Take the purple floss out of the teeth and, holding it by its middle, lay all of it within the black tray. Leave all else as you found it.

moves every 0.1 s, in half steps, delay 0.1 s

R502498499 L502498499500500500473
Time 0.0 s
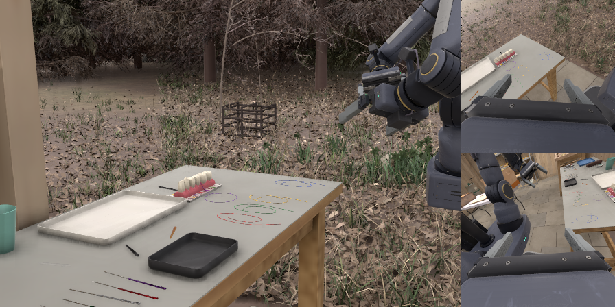C512 R609547648481535408406522527110e669470679 L570551541459551575591528531110e620460539

L495502504500498500500
L483510512501494497460
L465518523503488495460
R502500499 L452524534505482494460
L436530543504478492460
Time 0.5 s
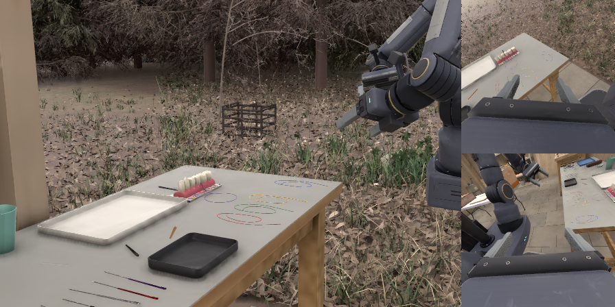C512 R609547648481535408406522527110e669470679 L564554545455551573589525537070e620460538

L427532548503474491460
L418532553503470491460
L416530553503470491466
L416528552505470490500
L417528551506472492500
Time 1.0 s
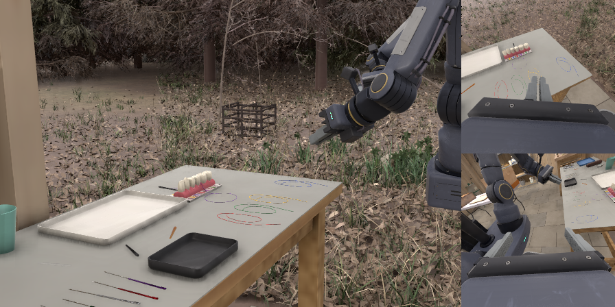C512 R609547648481535408406522527110e669470679 L543562558443553563580516558000e615463533

L416528553504470492500
L416530553503470491500
L418530553505472490500
L417534551505472490500
L420540552505470490500
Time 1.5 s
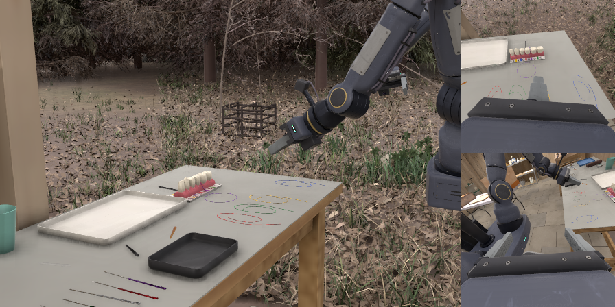C512 R609547648481535408406522528110e669470679 L521571573434556550563506577000e599470527

L424546551503470491510
L428552545502478493509e415540564
L432560542e416546574
L443564532e426550565
L461558523e442548543
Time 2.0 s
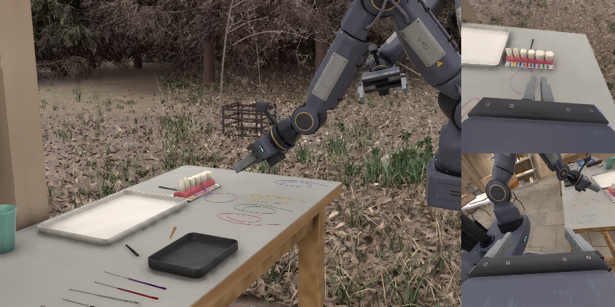C512 R609547648481535408406522528110e669470679 L501586586430559540549499587008e576481539

L477546513e458540526
L487534506e471530515
L494518502e486518509
Le495508504
hold
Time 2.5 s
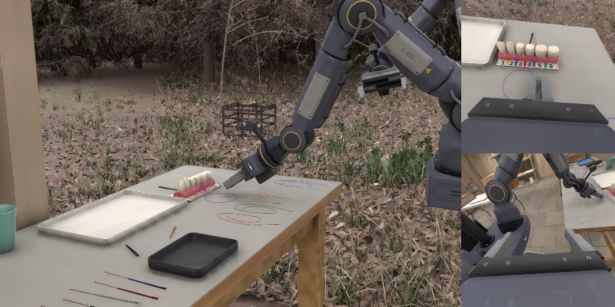C512 R609547648481535408406522527110e669470679 L496596589430559539549500587008e566490546

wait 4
L504496499
hold
hold
hold
L501506502500498500500
L501512504
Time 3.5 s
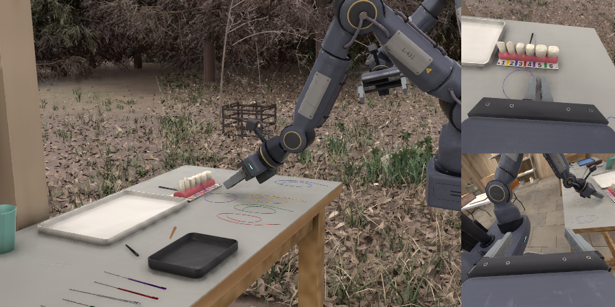C512 R609547648481535408406522527110e669470679 L496595588429559539548500588008e566490546

L501514504
L501512502
L502510499
L502508499
hold
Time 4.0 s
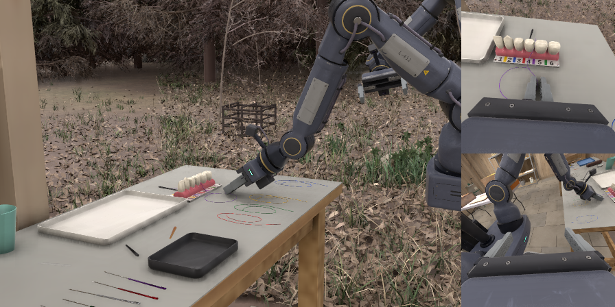C512 R609547648481535408406522527110e669470679 L496599589429559539548500588008e564493548

hold
L502502499499500498497
hold
hold
L502502499500500500500
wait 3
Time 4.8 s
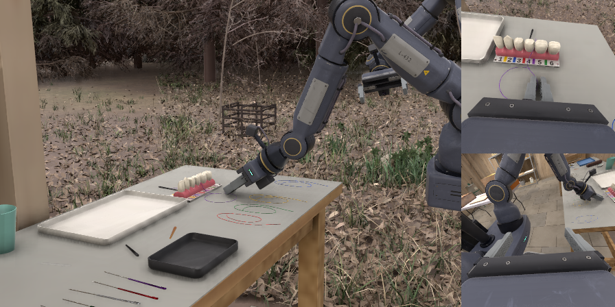C512 R609547648481535408406522527110e669470679 L496599589429559539548500588008e564493548

hold
L502500499
L504490499
L507474496
L514454491
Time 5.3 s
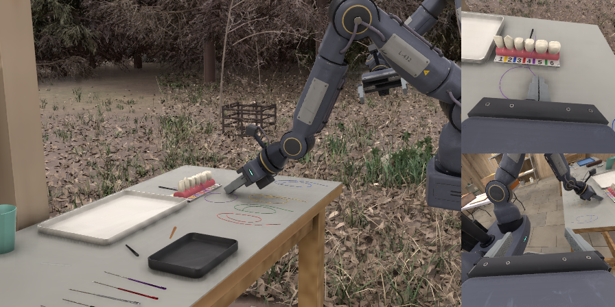C512 R609547648481535408406522527110e669470679 L496598589429559538548500588001e565492547

L521442487
L528434481
L529432478e557444488
L528426476499498498500e565444486
L526424482e566450477
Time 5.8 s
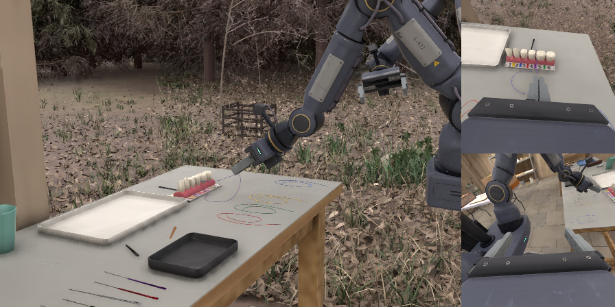C512 R609547648481535408406522527110e669470679 L502584585429559538548500588001e576480544

L520422483e569458472
L517418486e571462472
L511414488497498499500e570468470
L506418492e561476468
L503436495e544488474
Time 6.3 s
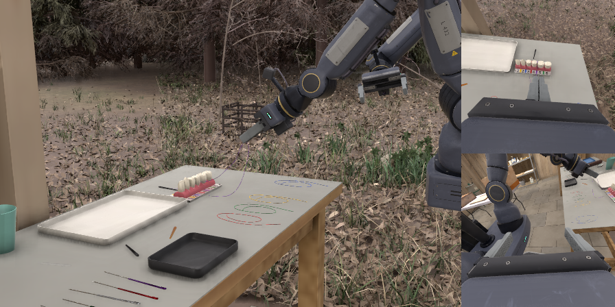C512 R609547648481535408406522527110e669470679 L506562581429561537547500589001e595469536

L501458497e526496477
L500466500
L498468501
L500466500e509510462
L498460501e512514457
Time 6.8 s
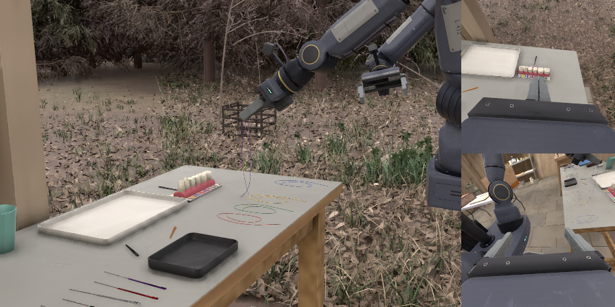C512 R609547648481535408406522527110e669470679 L506550580429561536546501589001e603467530

L494448495500498500500e516510464
L498456501
L499470504
L501484502
hold
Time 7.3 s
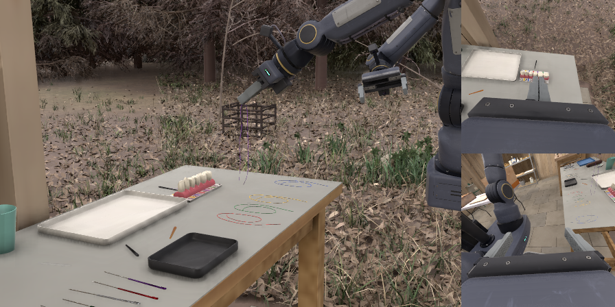C512 R609547648481535408406522527110e669470679 L505540580430562536546500589001e606469523

hold
L503498501
hold
hold
hold
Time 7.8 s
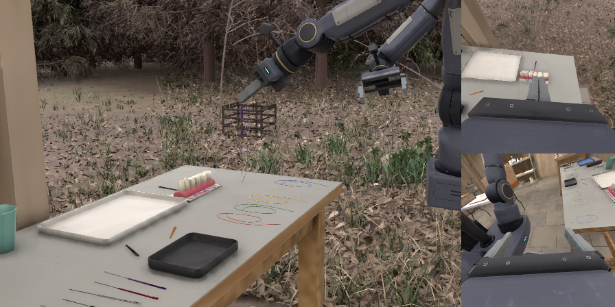C512 R609547648481535408406522527110e669470679 L505540580430561536546500589001e607469523

hold
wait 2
L500496485500496500500
L495492470501490502500
L492490454501484502500
L490490442501478502500
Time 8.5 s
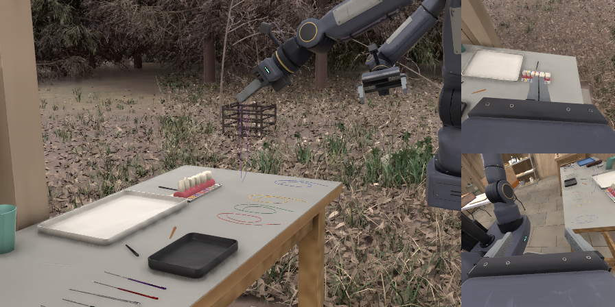C512 R609547648481535408406522527110e669470679 L504539577428561534543500590001e608468524

L485490425501474502500
L484490415501470502500
L482492403501466502500
L480492403501464504500
L479494400499464504500
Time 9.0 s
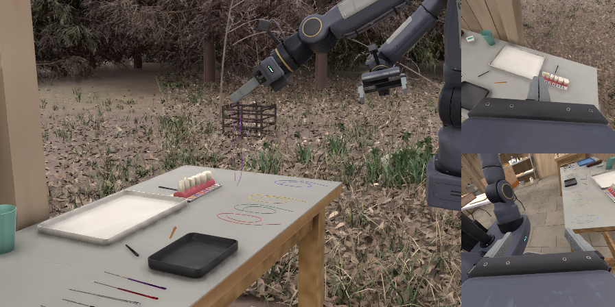C512 R609547648481535408406522527110e669470679 L500538557421560515519500598001e612464529

L480494402499464503500
L484496409501466502500
L484496417501470502500
L487496433501476502500
L491496444501480502500
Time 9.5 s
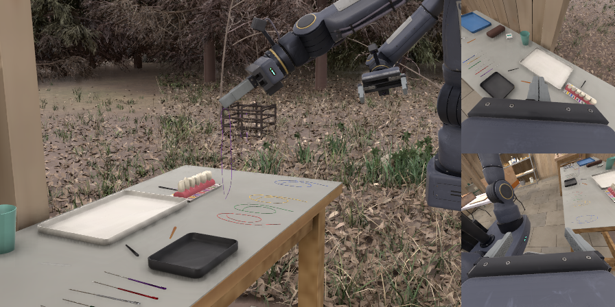C512 R609547648481535408406522527110e669470679 L494537533419558491488500599001e610465529

L495498464501486502500
L497498478500490500500
L501498489
hold
L502496499499500503500
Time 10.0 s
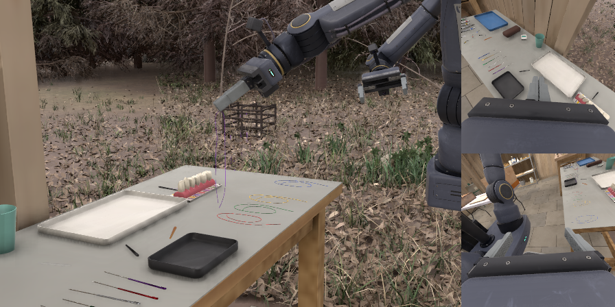C512 R609547648481535408406522527110e669470679 L492537523421558481476500597001e608467527

hold
hold
hold
L500498485
L496498468
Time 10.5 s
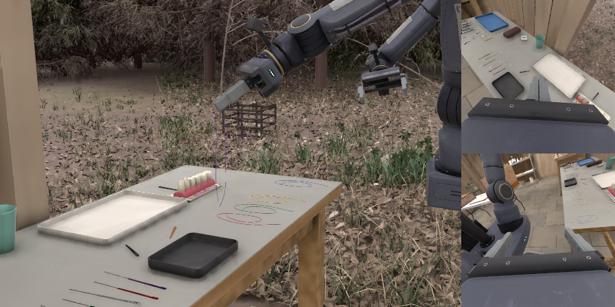C512 R609547648481535408406522527110e669470679 L492537523420557481476500597001e608466527

L490498449
L487498433
L484500421e490522461
L482500416500500500500e490528449
L484502417e492532448
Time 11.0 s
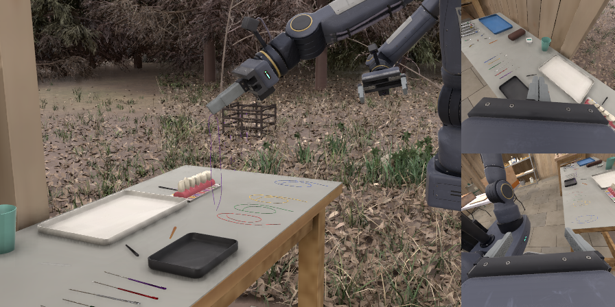C512 R609547648481535408406522527110e669470679 L488537509420557481477500597001e606469522

L486502429e493532452
L490508447e494528460
L493514456500500500500e492526467
L497526471
L501534483
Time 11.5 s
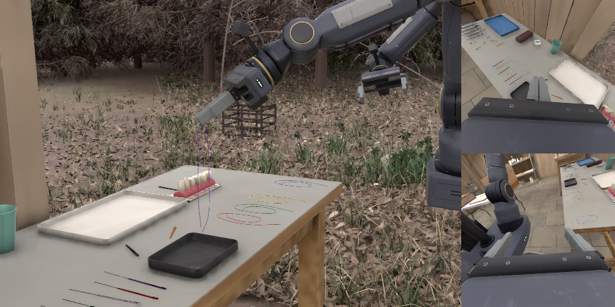C512 R609547648481535408406522527110e669470679 L484540492421558481476499597001e604477510

L503542489
L507548489
L509550482
L507550477
L500552473
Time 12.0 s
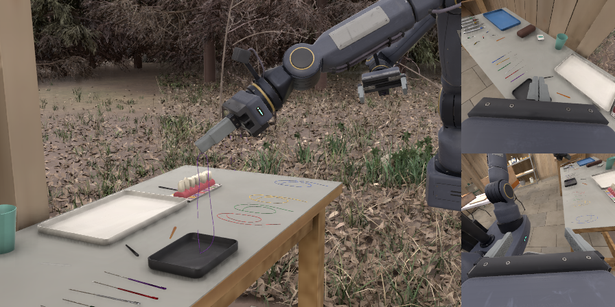C512 R609547648481535408406522527110e669470679 L485552487421558481476500597001e600481508

L494554473
L490556474
L486558475
L481560481
L481562485
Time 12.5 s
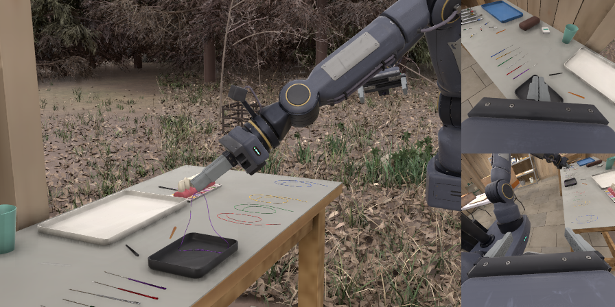C512 R609547648481535408406522527110e669470679 L482568480421558481476499597001e591488506

L481566493
L485566500
L493564511
L502560518
L510548524
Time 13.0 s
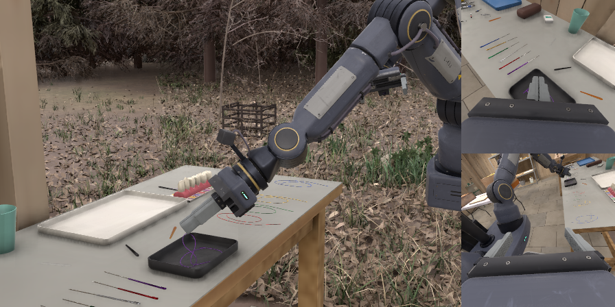C512 R609547648481535408406522528110e669470679 L477586479421558481477499597001e576498512

L517540526
L515528522
L513518515
L509508508
hold
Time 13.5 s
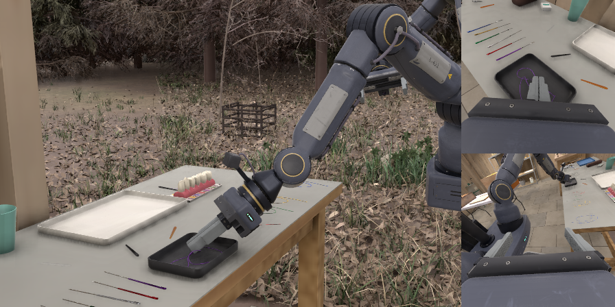C512 R609547648481535408406522527110e669470679 L480596485421558481476500597001e569501519

hold
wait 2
L502498499500500500513
hold
hold
L503496501
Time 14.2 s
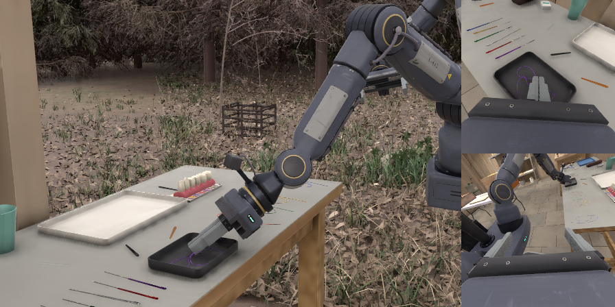C512 R609547648481535408406522527110e669470679 L480597485421558481476500597001e569501519

hold
hold
L502496499
L504484501
L507468502500500500523
L513448507
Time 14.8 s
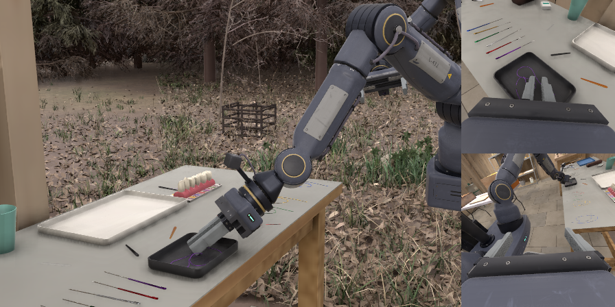C512 R609547648481535408406522527110e669470679 L480596485421558481476500597014e570500519

L520432510500500500540
L532420515500500500540
L542414520500500500540
L551416524500500500540
L555422527500500500540
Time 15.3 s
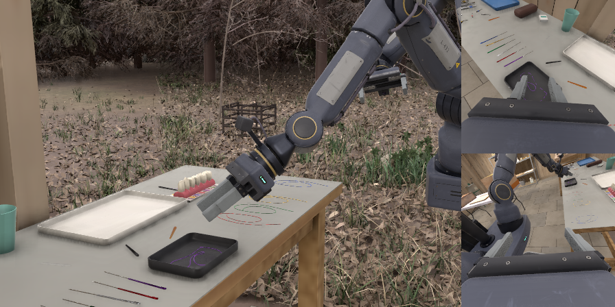C512 R609547648481535408406522527110e669470679 L487578488421558481476500597051e580485522

L554436525500500500540
L547450523500502500530
L534468516
L524480511
L513490507
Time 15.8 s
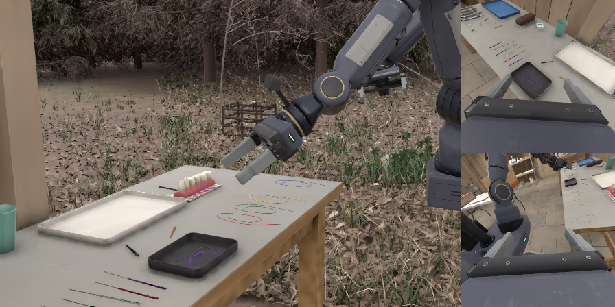C512 R609547648481535408406522527110e669470679 L499563494421558481477500597110e595472527

hold
hold
hold
hold
hold
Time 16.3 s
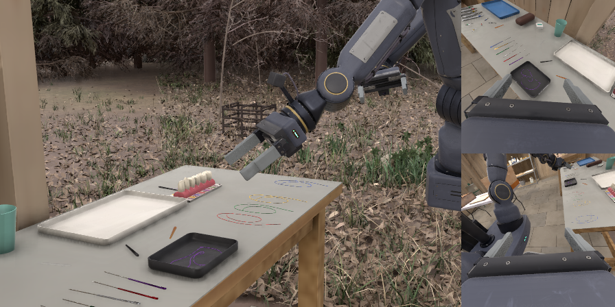C512 R609547648481535408406522527110e669470679 L500562495421558481477500597110e597471527

hold
hold
hold
hold
